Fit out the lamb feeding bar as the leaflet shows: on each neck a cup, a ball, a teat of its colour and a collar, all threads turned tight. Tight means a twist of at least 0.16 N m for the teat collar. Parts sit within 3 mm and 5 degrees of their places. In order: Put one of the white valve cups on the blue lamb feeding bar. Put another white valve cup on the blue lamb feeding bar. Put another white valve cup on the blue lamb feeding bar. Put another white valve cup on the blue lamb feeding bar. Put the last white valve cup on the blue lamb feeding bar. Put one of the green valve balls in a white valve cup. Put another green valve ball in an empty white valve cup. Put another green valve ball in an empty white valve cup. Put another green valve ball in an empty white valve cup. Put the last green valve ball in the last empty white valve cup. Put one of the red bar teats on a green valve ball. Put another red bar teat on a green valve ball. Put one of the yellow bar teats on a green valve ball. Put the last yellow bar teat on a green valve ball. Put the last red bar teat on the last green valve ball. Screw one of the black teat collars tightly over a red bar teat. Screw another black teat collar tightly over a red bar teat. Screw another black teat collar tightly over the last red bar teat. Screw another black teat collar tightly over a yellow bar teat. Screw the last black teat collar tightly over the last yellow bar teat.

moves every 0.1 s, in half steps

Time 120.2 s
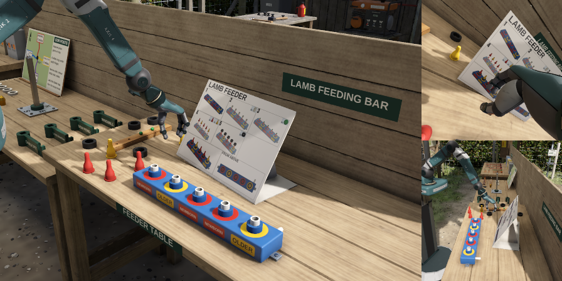C524 R469637578500600500586500551034t515522624i524572626m506572626e401514533

R459510608500480500500
R461508608500480500500
R461508608502480500500
R461508608502482500500
R461510608502482500500
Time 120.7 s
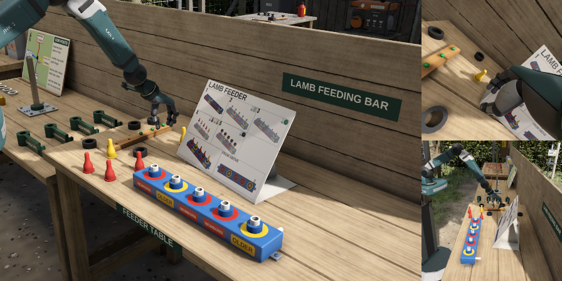C524 R460639603500600500576500565034t515522624i524572626m506572626e397520546

R461514606500482500500
R461516606500482500500
R460518604502484500500
R460522602502484500500
R463528595502486500500
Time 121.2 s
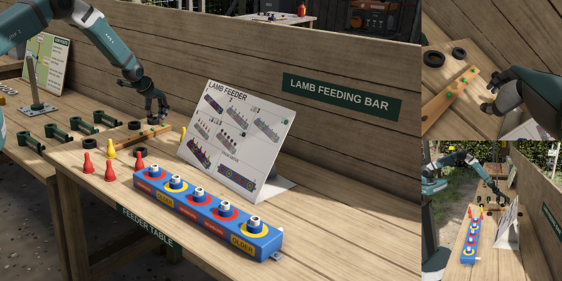C524 R449644633500600500563500577034t515522624i524572626m506572626e393531559

R468532587500488500500
R476538567500490500500
R482538547502494500500
R489532526502496500500
R495524511
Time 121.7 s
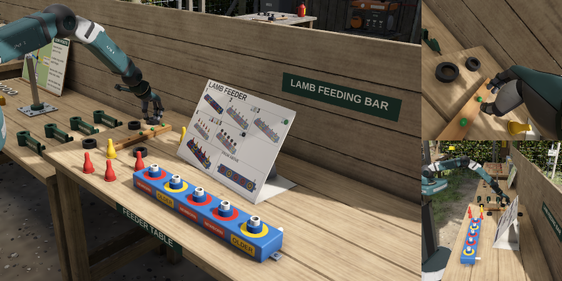C524 R444653649500600499557501582034t515522624i524572626m506572626e391545567

R498514502
hold
hold
hold
hold
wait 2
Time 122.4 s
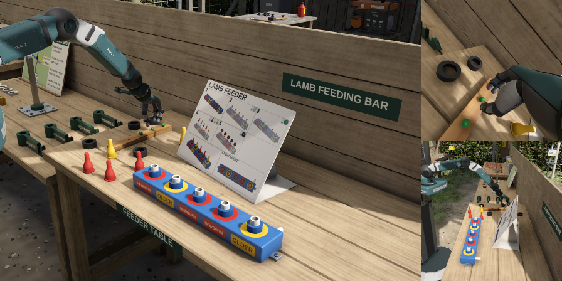C524 R443655649500600500557500582034t515522624i524572626m506572626e391547567

R500514500t501505500i500494500m500495500
R502528502
R502532502t500505500i500494500m500494500
R502524500t500504500i500493500m500494500
R500512498t500504500i500494500m500494500
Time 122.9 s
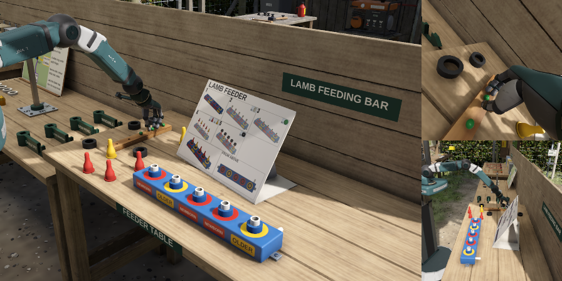C524 R444661650500600500557500582020t515529624i524563626m506564626e392552568

Rt500504500i500493500m500494500
Rt500504500i500494500m500494500
Rt500504500m500495500
Rt500504500i500498499
Rt500501500i500497499
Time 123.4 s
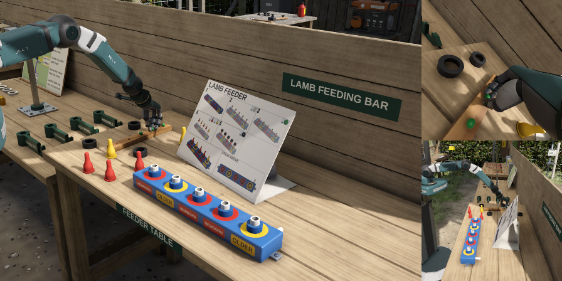C524 R444661650500600500557500582009t515533625i524557626m506557626e392552568

Rt500502499i499496499m500499499
hold
Rt500503499m500498499
Ri500497499
Rt501504499
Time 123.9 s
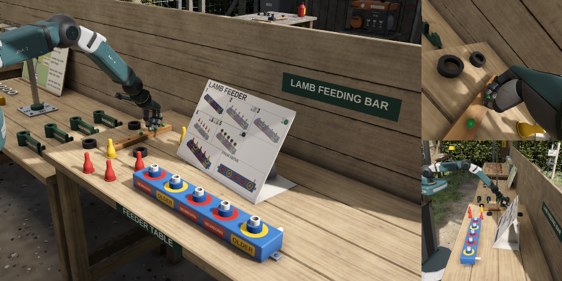C524 R444661650500600500557500582008t515533624i524555626m506556625e392552568

hold
hold
hold
hold
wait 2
R500478498
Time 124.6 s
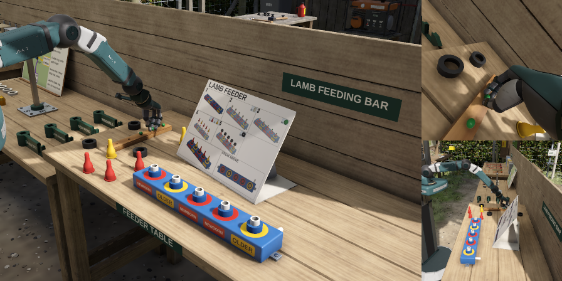C524 R444661650500600500557500582007t515533624i525555626m506556625e392552568

R503456494500502500500
R513440474500504500500
R524436451500508500500
R535442427500512500500
R543454410500514500500
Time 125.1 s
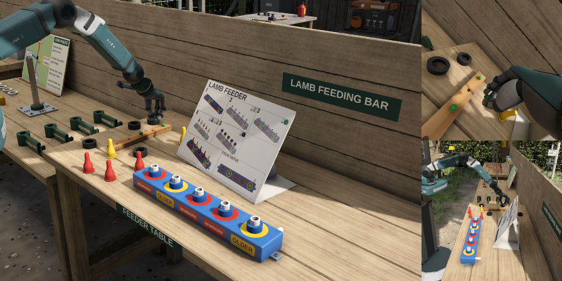C524 R449646638500600500563500578007t515533624i525555626m506556625e393537562

R547466404500516500500
R548474401500516500500
R550480399498518500500
R552484397498518500500
R552488397498518500500
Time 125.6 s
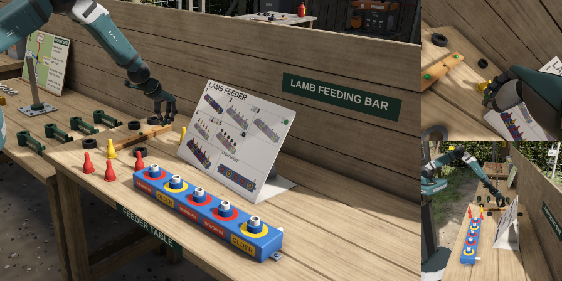C524 R461640614500600500573500568007t515533624i525555626m506556625e398524550

R552490397500520500500
R550490397500520500500
R550490395498520500500
R552490395498520500500
R552492395498520500500
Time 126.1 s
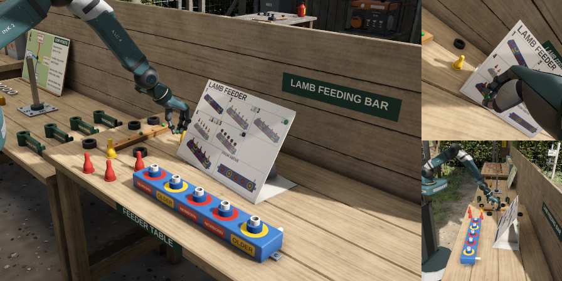C524 R475637585500600500585500552007t515533624i525555626m506556625e403519537

R552492397500520500500
R550490397500520500500
R550492395500520500500
R550492395500520500500
R552490395500520500500
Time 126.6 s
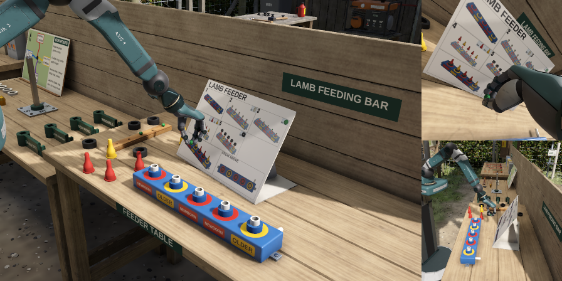C524 R488635558500600500594500535007t515533624i525555626m506556625e407517525

R552490395500520500500
R550490395500520500500
R549490393500520500500
R550490395500520500500
R550492395500520500500
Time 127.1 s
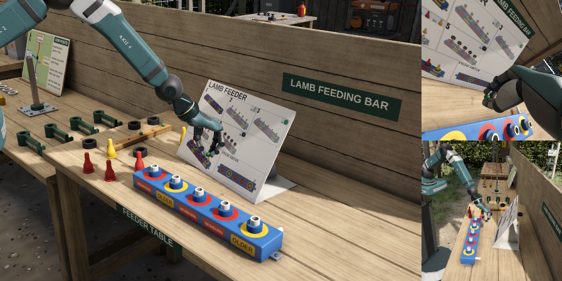C524 R501632531500600501599500517007t515533624i525555626m506556625e412517512

R548492395500518500500
R549492393498518500500
R550492395500518500500
R550494395500518498500
R548496395500516498500
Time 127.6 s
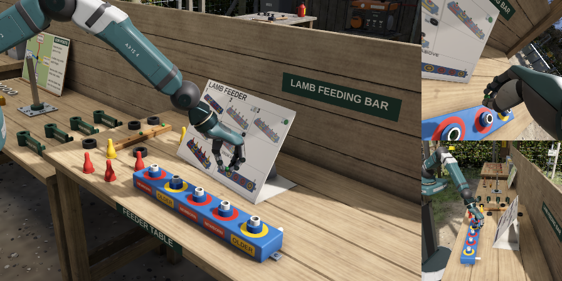C524 R515631504500600500600500500007t515533624i525555626m506556625e416522501

R548502395498516500500
R548506395500516500500
R548514397500516498500
R543526406500514498500
R536538419500510500500
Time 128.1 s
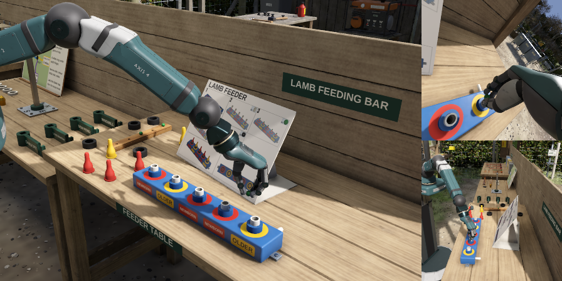C524 R527635478500600500599501486007t515533624i525555626m506556625e422535490

R525548444500506500500
R512552470500504498500
R504544487
R501530496
R500514500
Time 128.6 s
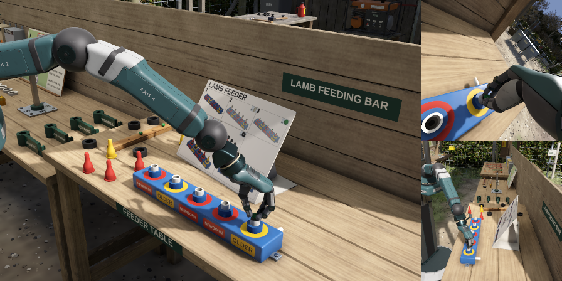C524 R530646472500600500599500483007t515533624i525555626m506556625e426548486

hold
R498500500
hold
hold
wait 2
R502500498
